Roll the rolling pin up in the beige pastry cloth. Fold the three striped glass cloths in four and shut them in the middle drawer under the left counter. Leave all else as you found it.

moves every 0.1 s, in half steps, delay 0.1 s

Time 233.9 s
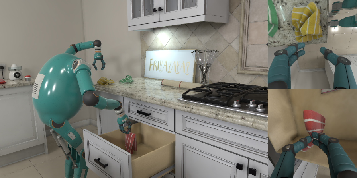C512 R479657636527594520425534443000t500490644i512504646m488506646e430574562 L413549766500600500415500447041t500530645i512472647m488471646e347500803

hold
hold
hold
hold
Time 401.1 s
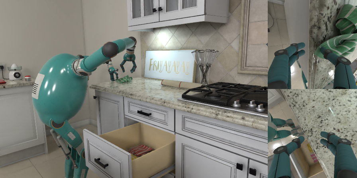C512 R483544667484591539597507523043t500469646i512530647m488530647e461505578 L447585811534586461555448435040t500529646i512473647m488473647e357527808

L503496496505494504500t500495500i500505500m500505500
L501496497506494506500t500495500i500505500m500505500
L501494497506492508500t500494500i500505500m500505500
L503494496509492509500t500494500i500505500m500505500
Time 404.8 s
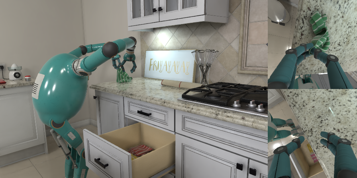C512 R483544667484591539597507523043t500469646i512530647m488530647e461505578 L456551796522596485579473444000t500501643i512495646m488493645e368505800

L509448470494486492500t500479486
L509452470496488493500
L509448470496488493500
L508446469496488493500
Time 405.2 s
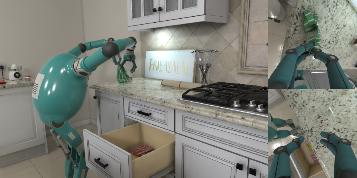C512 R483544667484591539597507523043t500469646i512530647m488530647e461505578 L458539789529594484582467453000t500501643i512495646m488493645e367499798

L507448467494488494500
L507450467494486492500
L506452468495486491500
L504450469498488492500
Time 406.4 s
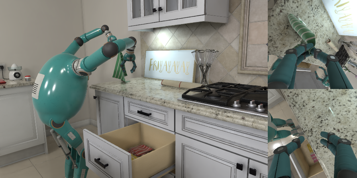C512 R483544667484591539597507523043t500469646i512530647m488530647e461505578 L460508767549586489584450480000t500501643i512495646m488493645e363484791

L493458461498486492500
L493462461499488494500
L493466465499488494500
L493472470500490496500
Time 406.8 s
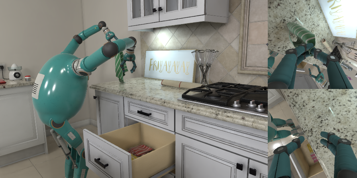C512 R483544667484591539597507523043t500469646i512530647m488530647e461505578 L459498757555583493582444490000t500501643i512495646m488493645e362479788

L494478476500492496500
L494482480498494496500
L495486487499494498500
L497490490
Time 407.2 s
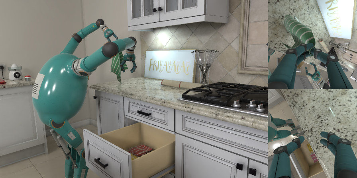C512 R483544667484591539597507523043t500469646i512530647m488530647e461505578 L457493752558581496581442495000t500501643i512495646m488493645e361476785

L499496494
L501498497499500498500
hold
hold
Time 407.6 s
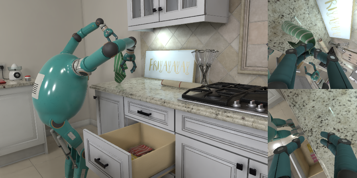C512 R483544667484591539597507523043t500469646i512530647m488530647e461505578 L457492751559581497581441496000t500501643i512495646m488493645e361475784

hold
hold
hold
hold
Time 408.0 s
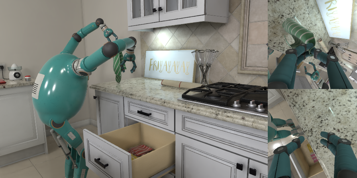C512 R483544667484591539597507523043t500469646i512530647m488530647e461505578 L457492751559581497581441496000t500501643i512495646m488493645e361475784

hold
hold
hold
hold
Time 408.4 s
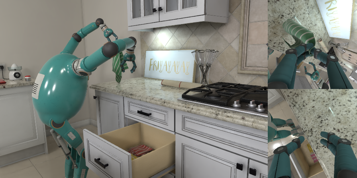C512 R483544667484591539597507523043t500469646i512530647m488530647e461505578 L457492751559581497581441496000t500501643i512495646m488493645e361475784

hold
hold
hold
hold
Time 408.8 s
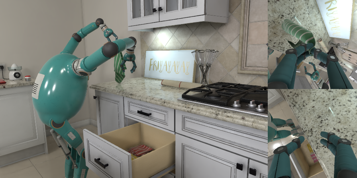C512 R483544667484591539597507523043t500469646i512530647m488530647e461505578 L457492751559581497581441496000t500501643i512495646m488493645e361475784

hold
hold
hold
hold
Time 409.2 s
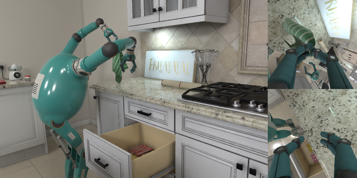C512 R483544667484591539597507523043t500469646i512530647m488530647e461505578 L457492751559581497581441496000t500501643i512495646m488493645e361475784

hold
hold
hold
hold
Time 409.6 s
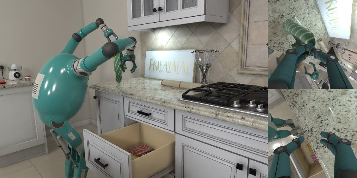C512 R483544667484591539597507523043t500469646i512530647m488530647e461505578 L457492751559581497581441496000t500501643i512495646m488493645e361475784

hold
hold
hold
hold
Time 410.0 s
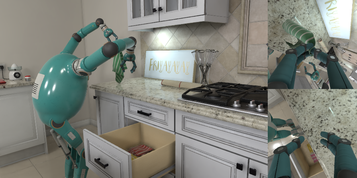C512 R483544667484591539597507523043t500469646i512530647m488530647e461505578 L457492751559581497581441496000t500501643i512495646m488493645e361475784

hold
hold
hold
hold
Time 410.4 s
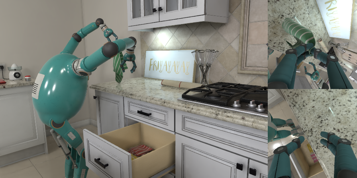C512 R483544667484591539597507523043t500469646i512530647m488530647e461505578 L457492751559581497581441496000t500501643i512495646m488493645e361475784

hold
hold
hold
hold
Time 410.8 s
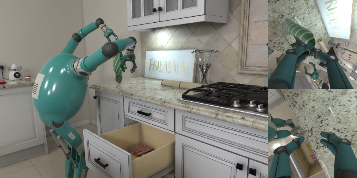C512 R483544667484591539597507523043t500469646i512530647m488530647e461505578 L457492751559581497581441496000t500501643i512495646m488493645e361475784

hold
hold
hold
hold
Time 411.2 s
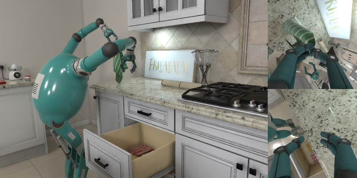C512 R483544667484591539597507523043t500469646i512530647m488530647e461505578 L457492751559581497581441496000t500501643i512495646m488493645e361475784

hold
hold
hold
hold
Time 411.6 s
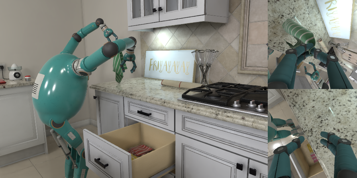C512 R483544667484591539597507523043t500469646i512530647m488530647e461505578 L457492751559581497581441496000t500501643i512495646m488493645e361475784

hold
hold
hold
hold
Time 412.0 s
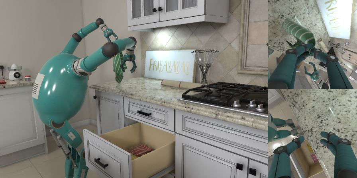C512 R483544667484591539597507523043t500469646i512530647m488530647e461505578 L457492751559581497581441496000t500501643i512495646m488493645e361475784

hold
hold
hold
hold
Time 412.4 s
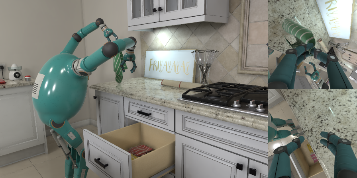C512 R483544667484591539597507523043t500469646i512530647m488530647e461505578 L457492751559581497581441496000t500501643i512495646m488493645e361475784

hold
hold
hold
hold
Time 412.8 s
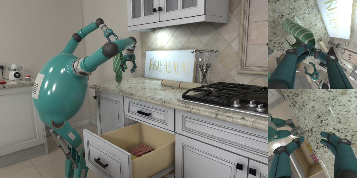C512 R483544667484591539597507523043t500469646i512530647m488530647e461505578 L457492751559581497581441496000t500501643i512495646m488493645e361475784

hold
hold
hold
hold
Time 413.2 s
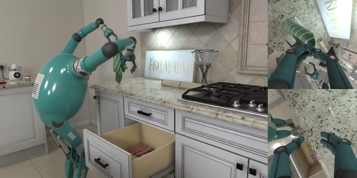C512 R483544667484591539597507523043t500469646i512530647m488530647e461505578 L457492751559581497581441496000t500501643i512495646m488493645e361475784

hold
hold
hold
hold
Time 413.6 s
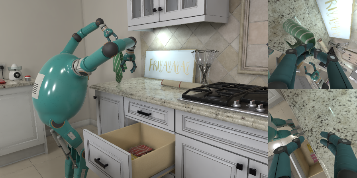C512 R483544667484591539597507523043t500469646i512530647m488530647e461505578 L457492751559581497581441496000t500501643i512495646m488493645e361475784

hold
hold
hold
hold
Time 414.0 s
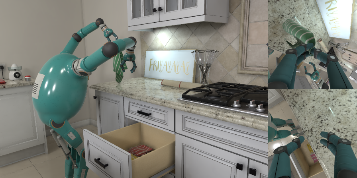C512 R483544667484591539597507523043t500469646i512530647m488530647e461505578 L457492751559581497581441496000t500501643i512495646m488493645e361475784

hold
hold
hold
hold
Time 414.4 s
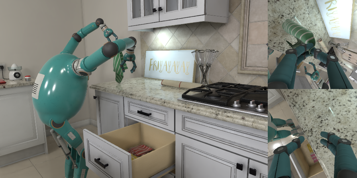C512 R483544667484591539597507523043t500469646i512530647m488530647e461505578 L457492751559581497581441496000t500501643i512495646m488493645e361475784

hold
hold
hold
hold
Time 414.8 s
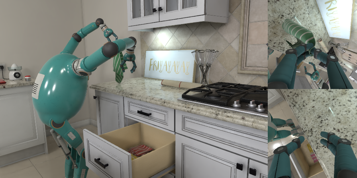C512 R483544667484591539597507523043t500469646i512530647m488530647e461505578 L457492751559581497581441496000t500501643i512495646m488493645e361475784

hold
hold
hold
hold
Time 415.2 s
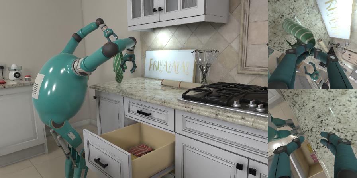C512 R483544667484591539597507523043t500469646i512530647m488530647e461505578 L457492751559581497581441496000t500501643i512495646m488493645e361475784

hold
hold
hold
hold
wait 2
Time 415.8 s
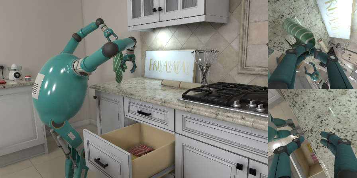C512 R483544667484591539597507523043t500469646i512530647m488530647e461505578 L457492751559581497581441496000t500501643i512495646m488493645e361475784

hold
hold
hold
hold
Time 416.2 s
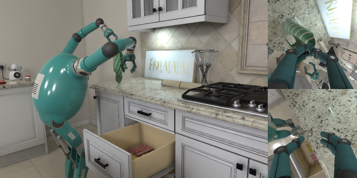C512 R483544667484591539597507523043t500469646i512530647m488530647e461505578 L457492751559581497581441496000t500501643i512495646m488493645e361475784

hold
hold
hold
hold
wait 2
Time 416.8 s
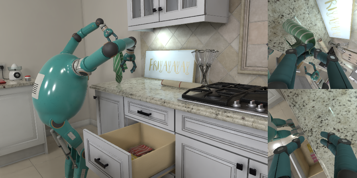C512 R483544667484591539597507523043t500469646i512530647m488530647e461505578 L457492751559581497581441496000t500501643i512495646m488493645e361475784

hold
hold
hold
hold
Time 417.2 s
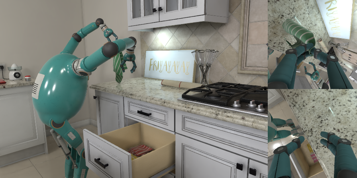C512 R483544667484591539597507523043t500469646i512530647m488530647e461505578 L457492751559581497581441496000t500501643i512495646m488493645e361475784

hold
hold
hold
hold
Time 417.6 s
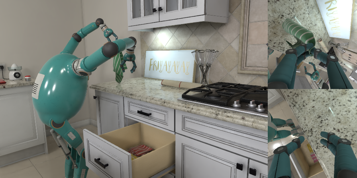C512 R483544667484591539597507523043t500469646i512530647m488530647e461505578 L457492751559581497581441496000t500501643i512495646m488493645e361475784

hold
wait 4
R501498502501500502500t500492500i500507500m500507500
R501498506504498503500t500490500i500510500m500510500 L498500501500504500500
R502496512508498503500t500491500 L498500501502508499500
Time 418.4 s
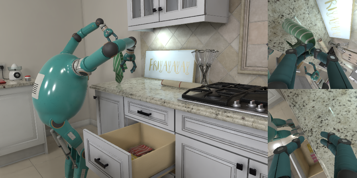C512 R483544667484590540597507522046t500468646i512531647m488531647e461505578 L457492751559581497581441496000t500501643i512495646m488493645e361475784

R502496517512498501500 L498500501502510499500
R503494523515498503500 L498500501502512499500
R503492528518496504500 L498500501502516499500
R503492532518496504500 L498500501502518499500
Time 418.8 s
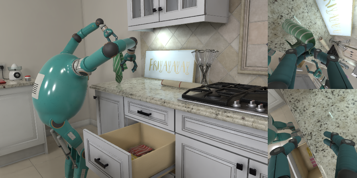C512 R484543671482587547597507525063t500459646i512539647m488539647e462505578 L457492751559581494580441490000t500501643i512495646m488493645e360476786

R503492535521498505500 L498500501502520499500
R501494536521498505500 L498500501502520499500
R499494537521496505500 L496500502504518498500e497502504
R498496539521496505500 L496500502504518498500
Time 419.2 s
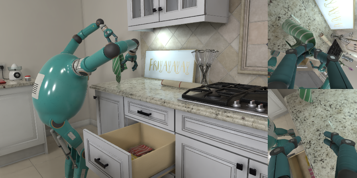C512 R484541678478578558596506528063t500459646i512539647m488540647e464507579 L456492751558580486577440477000t500501643i512495646m488493645e361479787

R498496539522496504500 L498498501502520499500
R499498541522496504500 L498500501502520499500
R497498542521496505500 L498500501502520499500
R497498542521498505500 L498500501502518499500
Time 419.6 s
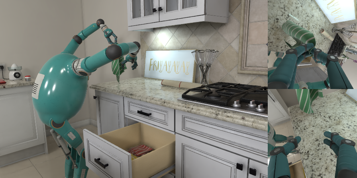C512 R484540688474567569595504532063t500459646i512539647m488540647e467509581 L456492751556580479572440465000t500501643i512496646m488493645e361480789

R497500545521498505500 L498500501504518498500
R495502546521498505500 L498500501504520498500
R493502547521498505500 L498500501502520499500
R492502549520500508500 L498500501502520499500
